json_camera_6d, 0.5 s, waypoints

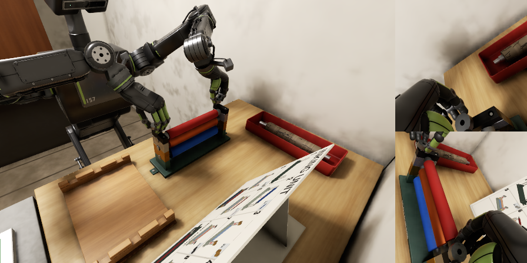R -133 -20 581, -3 80 60, 100 7 -4, 19, tips 14 33 123, 22 69 125, 4 66 125, -13 64 122, -27 66 109. L 74 -122 724, -3 79 61, -67 43 -60, 21, tips 16 -31 124, 21 -67 125, 4 -67 125, -12 -64 122, -28 -66 109. Base. Camera 1321, 3 -80 -60
{"right": {"position": [-0.133, -0.020, 0.581], "rotation": [0.079, -0.593, 0.801, 0.996, 0.073, -0.045], "gripper": 0.019, "thumb": [0.014, 0.033, 0.123], "index": [0.022, 0.069, 0.125], "middle": [0.004, 0.066, 0.125], "ring": [-0.013, 0.064, 0.122], "little": [-0.027, 0.066, 0.109]}, "left": {"position": [0.074, -0.122, 0.724], "rotation": [0.737, 0.428, -0.522, -0.675, 0.432, -0.598], "gripper": 0.021, "thumb": [0.016, -0.031, 0.124], "index": [0.021, -0.067, 0.125], "middle": [0.004, -0.067, 0.125], "ring": [-0.012, -0.064, 0.122], "little": [-0.028, -0.066, 0.109]}, "base": [0.000, 0.000, 0.000]}

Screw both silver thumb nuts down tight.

{"right": {"position": [-0.131, -0.020, 0.584], "rotation": [0.908, -0.232, 0.349, 0.418, 0.555, -0.719], "gripper": 0.002, "thumb": [0.021, 0.057, 0.113], "index": [0.020, 0.050, 0.120], "middle": [0.004, 0.057, 0.122], "ring": [-0.013, 0.061, 0.122], "little": [-0.027, 0.064, 0.109]}, "left": {"position": [0.073, -0.125, 0.726], "rotation": [-0.233, 0.582, -0.779, -0.972, -0.166, 0.166], "gripper": 0.004, "thumb": [0.019, -0.061, 0.110], "index": [0.020, -0.048, 0.118], "middle": [0.005, -0.057, 0.121], "ring": [-0.012, -0.063, 0.122], "little": [-0.028, -0.066, 0.109]}, "base": [0.000, 0.000, 0.000]}
